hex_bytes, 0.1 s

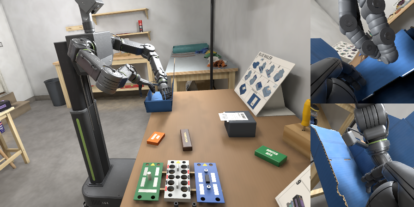R -96 402 1180, 8 100 5, 89 -9 45, 72, tips 13 0 105, 17 84 106, 4 84 105, -11 83 102, -23 83 88. L 14 450 1155, 6 89 -45, -13 45 88, 43, tips 13 -12 105, 17 -67 105, 3 -67 105, -10 -68 102, -23 -69 92. Base. Camera 1360, -4 38 93, 100 10 0

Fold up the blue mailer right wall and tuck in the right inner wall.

79E7E77F77F982071335380080080080080F7FE8007F18008007F2800800800800800800800800800800773800800800800800800800800800800800800800800800800800800
